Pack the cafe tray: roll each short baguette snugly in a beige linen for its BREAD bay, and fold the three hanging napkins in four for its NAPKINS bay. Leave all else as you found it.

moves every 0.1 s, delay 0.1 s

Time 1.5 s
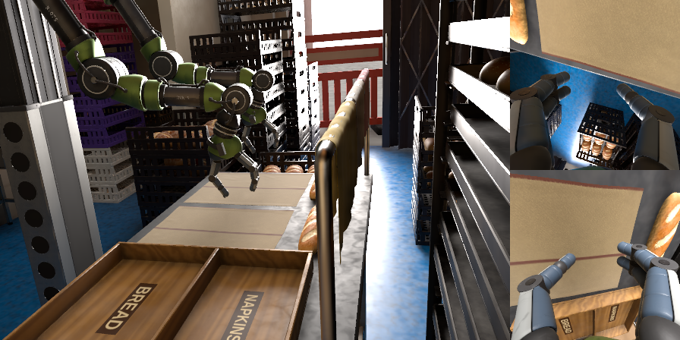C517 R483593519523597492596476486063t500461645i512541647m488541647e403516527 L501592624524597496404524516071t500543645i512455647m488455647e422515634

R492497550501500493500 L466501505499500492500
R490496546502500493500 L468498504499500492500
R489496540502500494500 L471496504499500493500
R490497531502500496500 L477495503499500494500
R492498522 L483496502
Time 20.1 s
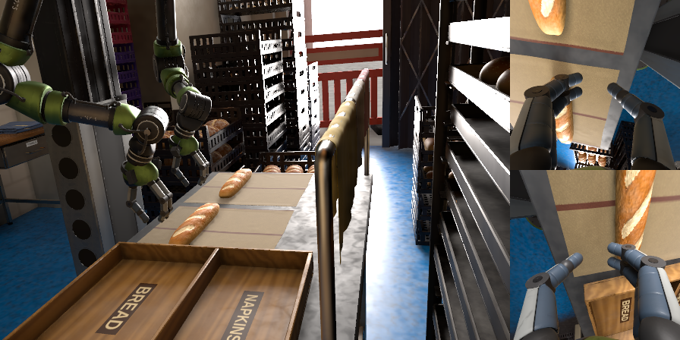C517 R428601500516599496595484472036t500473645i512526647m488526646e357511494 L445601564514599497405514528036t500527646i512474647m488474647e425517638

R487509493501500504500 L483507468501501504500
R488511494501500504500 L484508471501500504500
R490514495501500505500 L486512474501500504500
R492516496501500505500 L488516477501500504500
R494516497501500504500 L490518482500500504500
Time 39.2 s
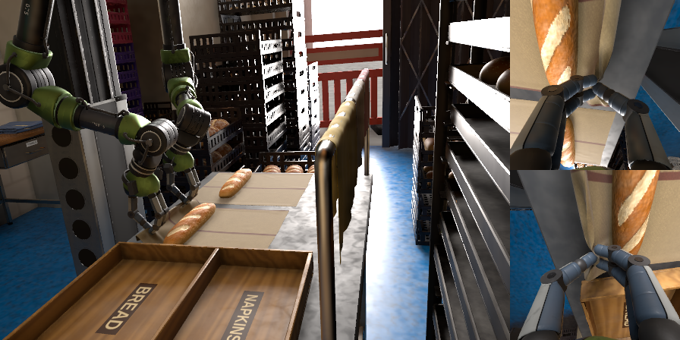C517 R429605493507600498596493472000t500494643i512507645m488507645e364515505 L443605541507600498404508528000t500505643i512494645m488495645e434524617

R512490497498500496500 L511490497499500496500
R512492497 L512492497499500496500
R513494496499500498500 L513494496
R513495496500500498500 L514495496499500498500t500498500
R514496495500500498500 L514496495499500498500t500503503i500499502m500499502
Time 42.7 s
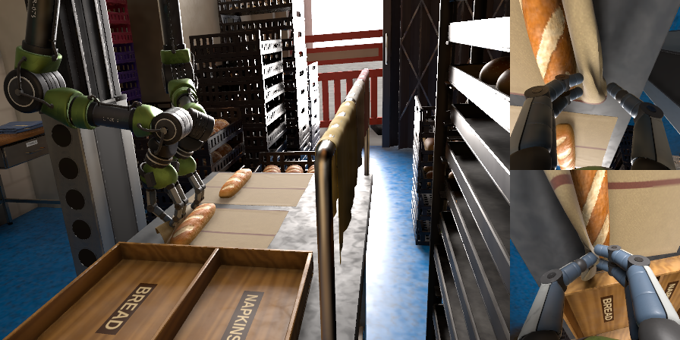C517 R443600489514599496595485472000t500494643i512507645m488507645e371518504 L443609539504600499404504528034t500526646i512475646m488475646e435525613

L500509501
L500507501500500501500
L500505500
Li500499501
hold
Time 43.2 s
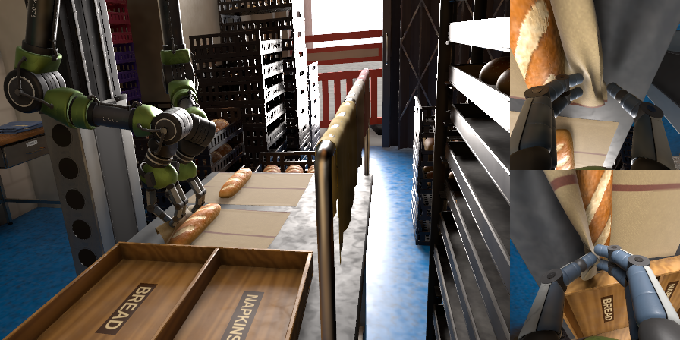C517 R443600489514599496595485472000t500494643i512507645m488507645e371518504 L443612539504600499404504528034t500526646i512475646m488475646e435525612

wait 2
Lt500499500i500502500m500501500
L500501500t500495500i500506500m500505500
L501501500t500495500
L501501500t500495500i500506500m500505500
L501501500t500495500i500506500m500505500
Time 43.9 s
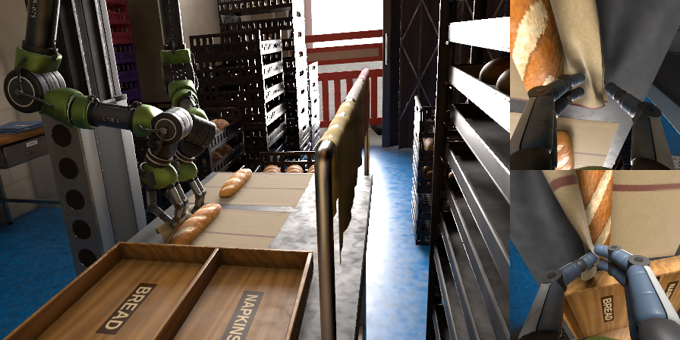C517 R443600489514599496595485472000t500494643i512507645m488507645e371518504 L443612539503600499404504528027t500522646i512479647m488478647e436525612

L501501500t500495500i500506500m500505500
L502501500500500501500t500495500i500506499m500505500
Lt500495500i500506499m500505500
L502501499t500495500i500506500m500505500
Lt500495500i500505500m500505500
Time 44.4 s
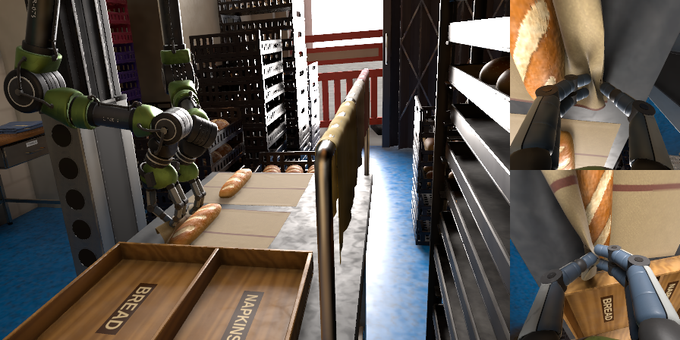C517 R443600489514599496595485472000t500494643i512507645m488507645e371518504 L444613539502600499404503528012t500515646i512487647m488485647e436525611

L501501499501500500500t500495500i500505500m500505500
L501501500t500494500i500506500m500505500
Lt500494500i500505500m500505500
L501500501t500494500i500506500m500505500
Lt500494500i500506500m500505500
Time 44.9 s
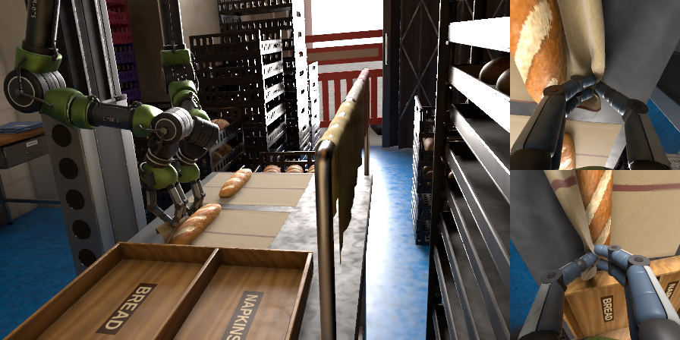C517 R443600489514599496595485472000t500494643i512507645m488507645e371518504 L445613538502600500404502528000t500508646i512494647m488492647e436525610

Lt500494499i500506499m500506500
Lt500497498m500507499
Lt500490495i500510496m500507497
Lt500484492i500514493m500511494
Lt500479490i500517492m500514493
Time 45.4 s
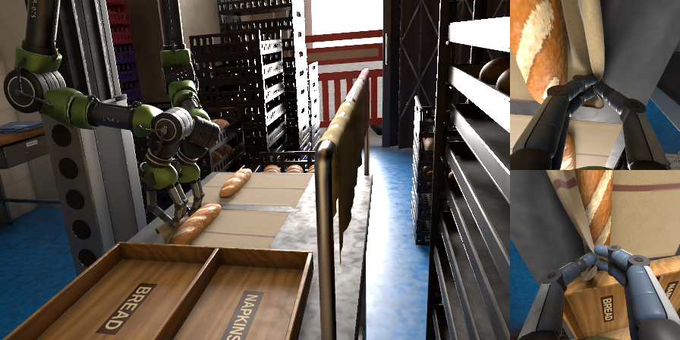C517 R443600489514599496595485472000t500494643i512507645m488507645e371518504 L445613539502600500404502528000t500508647i512495649m488495648e436525610

hold
hold
hold
L500499500
L500497500
L500494500
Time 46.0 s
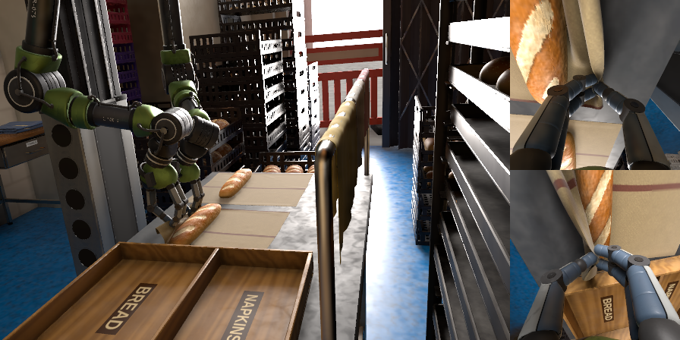C517 R443600489514599496595485472000t500494643i512507645m488507645e371518504 L445613538502600500404502528000t500506647i512495648m488495647e436525610

L500492501499500499500
L501490501499500498500
L502488500
L502488500499500498500
L503488500499500498500
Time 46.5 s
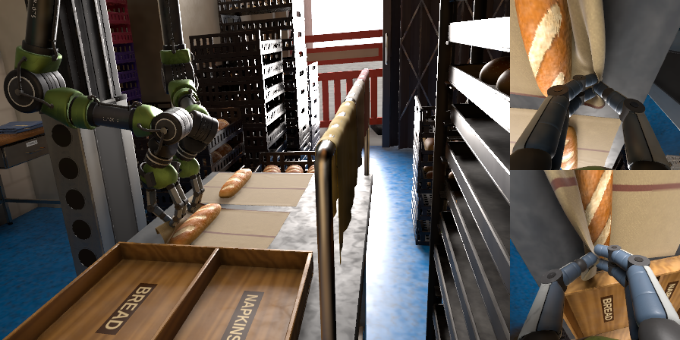C517 R443600489514599496595485472000t500494643i512507645m488507645e371518504 L446609539504600499404504528000t500506647i512495648m488495647e435525612

L504489500499500497500
L505488499499500497500
L506489499499500496500
L507489499499500496500
L508491498499500496500
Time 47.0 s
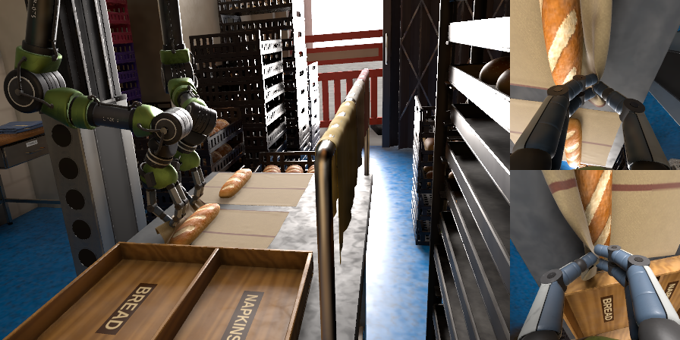C517 R443600489514599496595485472000t500494643i512507645m488507645e371518504 L447605538508600497404508528000t500506647i512495648m488495647e435525614

L509492498499500497500
L510494498499500497500
L510495498
L510496498500500498500
L511497498500500498500
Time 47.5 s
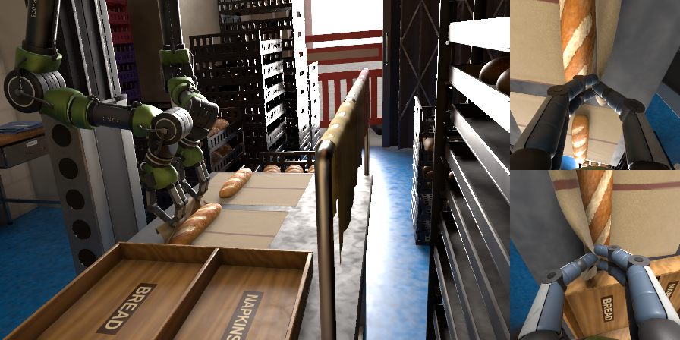C517 R443600489514599496595485472000t500494643i512507645m488507645e371518504 L452602537512599496405513528000t500506647i512495648m488495647e434524614

L512498497
L512498497499500498500
L509499498
hold
hold
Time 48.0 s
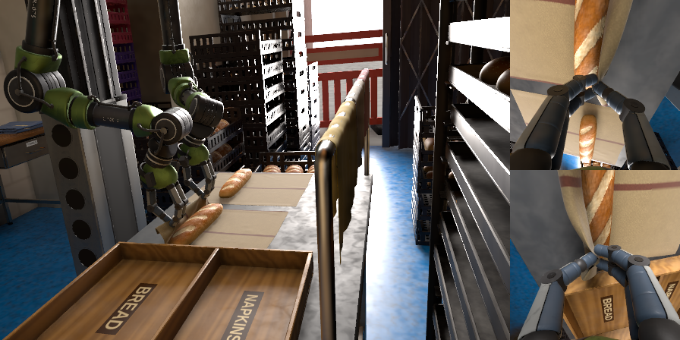C517 R443600489514599496595485472000t500494643i512507645m488507645e371518504 L457601536515599495405515528000t500506647i512495648m488495647e434525612

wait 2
R501500500 L501500500
R503500499 L502500500
R505500499 L505500499
R507501498 L507500498
R509501498 L508500498
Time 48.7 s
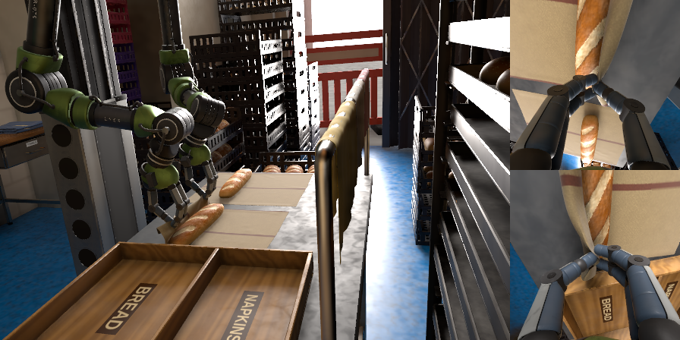C517 R444600489514599496595485472000t500494643i512507645m488507645e372518504 L458601536515599495405516528000t500506647i512495648m488495647e434525612

R509501497 L509500497
R509501497 L509501497
R509501497500500499500 L509501497
R509501498 L508501498
R509501498 L508500498
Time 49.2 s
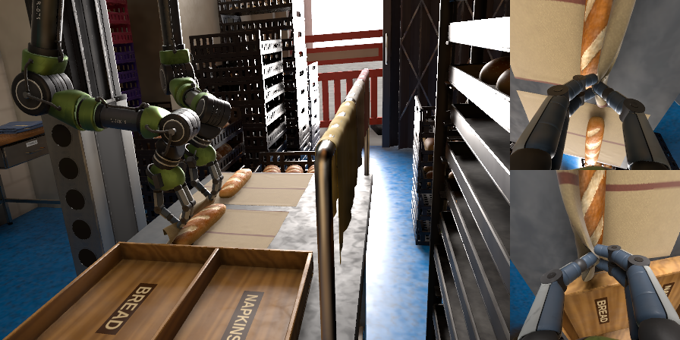C517 R448601487514599496595485472000t500494643i512507645m488507645e375519503 L462601535515599495405516528000t500506647i512495648m488495647e435525609

R509501498 L508500498
R508501498 L508500498
R506500498 L507500498
R504500499 L505500498
hold
